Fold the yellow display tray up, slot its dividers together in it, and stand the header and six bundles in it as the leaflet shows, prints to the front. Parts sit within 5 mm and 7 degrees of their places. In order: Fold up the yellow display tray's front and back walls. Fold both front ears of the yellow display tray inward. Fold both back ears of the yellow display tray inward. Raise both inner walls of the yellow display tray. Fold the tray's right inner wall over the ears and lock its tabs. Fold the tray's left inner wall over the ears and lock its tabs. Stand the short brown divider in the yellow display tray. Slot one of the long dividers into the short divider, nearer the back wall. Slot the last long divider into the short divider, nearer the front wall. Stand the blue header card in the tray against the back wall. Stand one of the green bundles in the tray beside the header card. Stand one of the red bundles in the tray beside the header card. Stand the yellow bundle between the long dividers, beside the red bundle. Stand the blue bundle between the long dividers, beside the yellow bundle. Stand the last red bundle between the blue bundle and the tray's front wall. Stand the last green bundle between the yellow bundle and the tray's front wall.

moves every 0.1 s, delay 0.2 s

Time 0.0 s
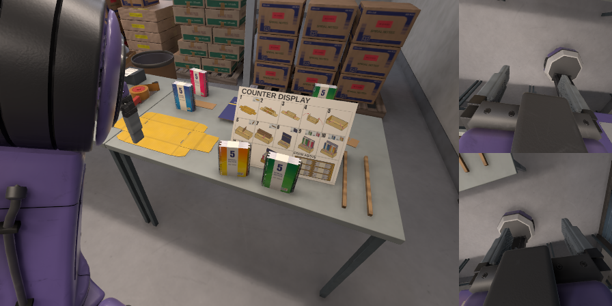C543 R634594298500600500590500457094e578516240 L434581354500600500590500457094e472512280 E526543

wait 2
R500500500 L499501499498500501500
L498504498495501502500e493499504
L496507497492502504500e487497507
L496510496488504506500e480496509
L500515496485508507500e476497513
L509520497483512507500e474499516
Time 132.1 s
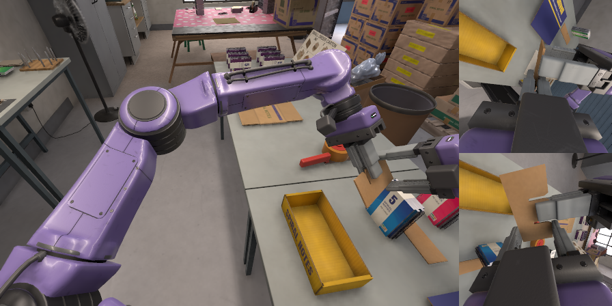C543 R580585328455571555455429555059e628562219 L572583323545571445545429445009e469552325 E526543

hold
hold
L500500500500500500504
hold
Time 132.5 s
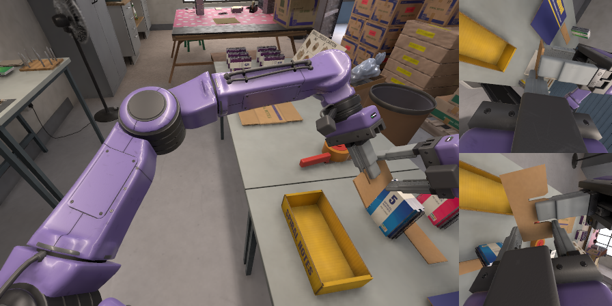C543 R579585328455571555455429555059e628562219 L572583323545570445544429445002e468552325 E526543

hold
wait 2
R500499500500500500519
hold
hold
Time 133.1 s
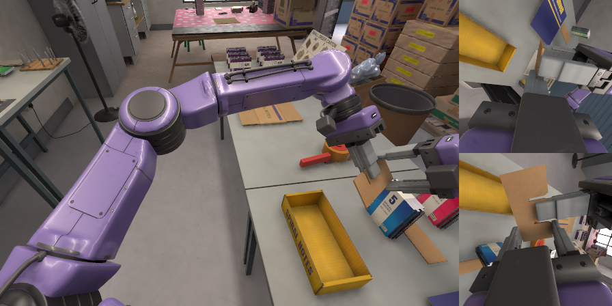C543 R579585328455571555455429555059e628562219 L572583323545570445544429445002e469552325 E526543

hold
R503495495
R510484488
R518474479 L498508500505502501500
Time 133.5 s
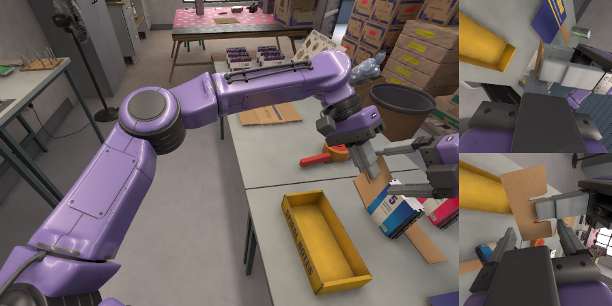C543 R580584328455571555455429555078e628562219 L572583323545570445545429445002e469552325 E526543

R524468474 L496524500513506503500
R532466471 L494540501521510506500
R542466470 L492552502526513508500e509498497
R550466469 L491556503528516510500
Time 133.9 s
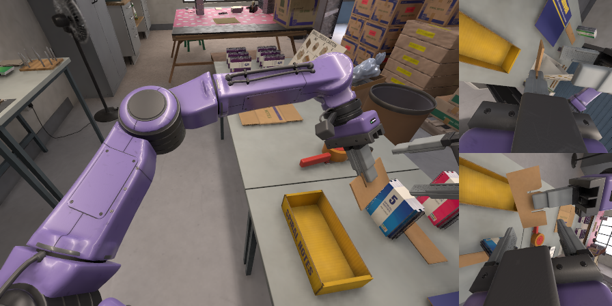C543 R586576321455571555455429555078e629561213 L571587323542575449544434438002e469552325 E526543

R555467469 L490558503528517511500
R556467468 L490557503528518513500
R556467468e500502489 L490557504527518514500
R554468469e499499492 L490554504525518514500
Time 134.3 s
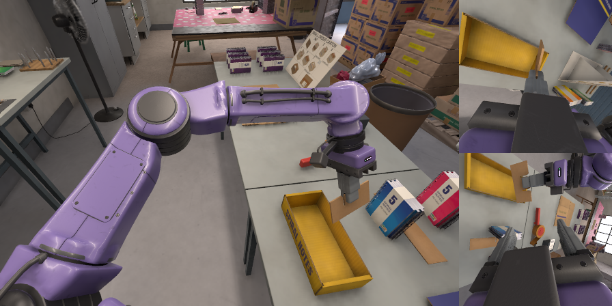C543 R602566311455571555456429555078e629561205 L568606324525592469536462415002e472551323 E526543

R550470471e499497497 L491552504523518514500
R539477478 L492540503518515512500
R523486487 L495524502
hold
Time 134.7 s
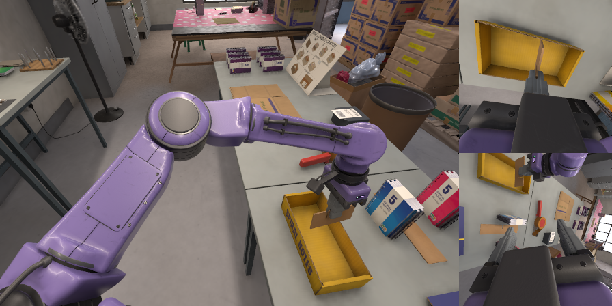C542 R619555301455570555456429555078e628561202 L565624325505600493521492402002e480551320 E526543

R502498499
L499500500
hold
L500501499
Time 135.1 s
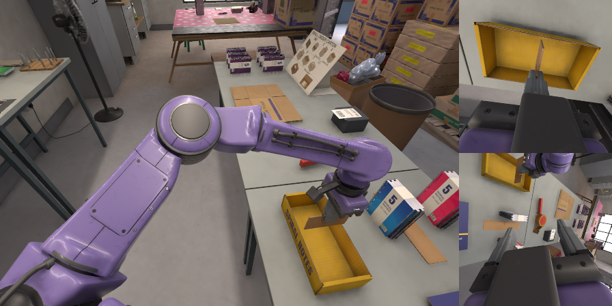C543 R623552299455571555455429555078e628560202 L564628325500600500515500401002e483552318 E526543

L499508499
L498515499501500501500e502509503
L498523499e503512503
L499527499
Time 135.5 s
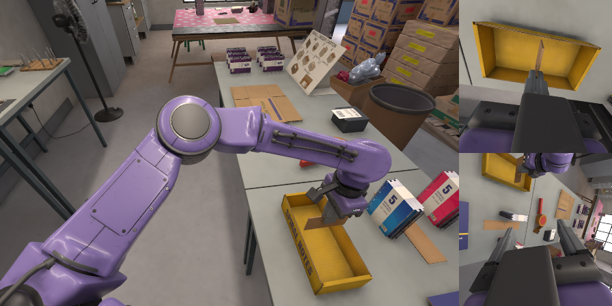C542 R624553299455571555455429555078e628560202 L564629325500600500516500401002e483552318 E526543

L499530500
L500531500
L499529500
L498526500
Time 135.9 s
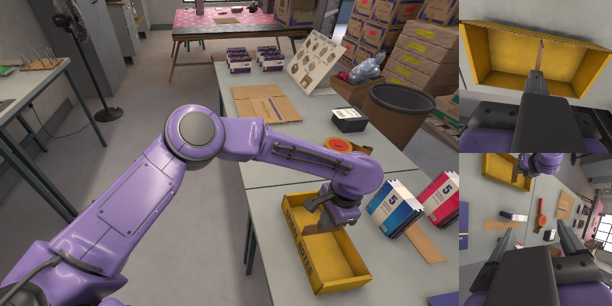C543 R624553299455571555455429555078e628560202 L564637325499600500516500401002e485556319 E526543

L498521500
L498517500
L499512499
L499509500
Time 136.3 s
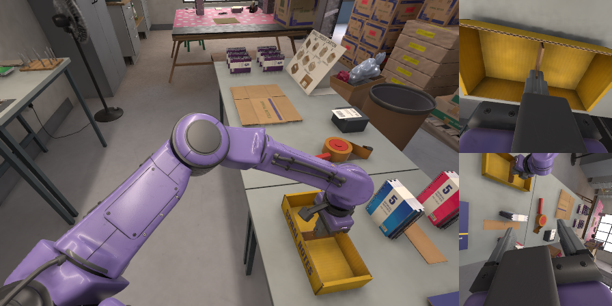C543 R624553299455571555455429555078e628560202 L563647325499600500515501401002e486560319 E526543

hold
hold
hold
hold
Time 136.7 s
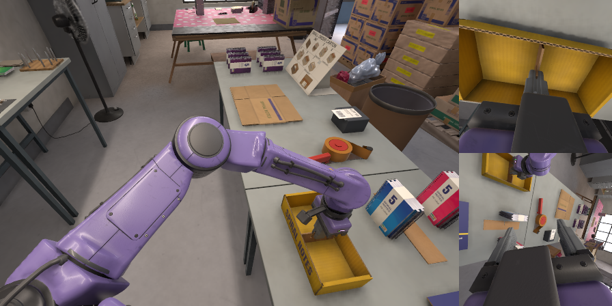C542 R624553299455571555455429555078e628560202 L563649325499600500516501401002e487562319 E526543

L500502500500500500510
L500502500500500500506
hold
hold
hold
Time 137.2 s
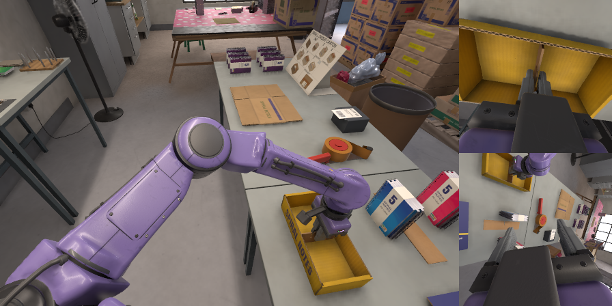C543 R624553299455571555455429555078e628560202 L563650325499600500516501401006e487562319 E526543

hold
hold
hold
L499500500500500500512
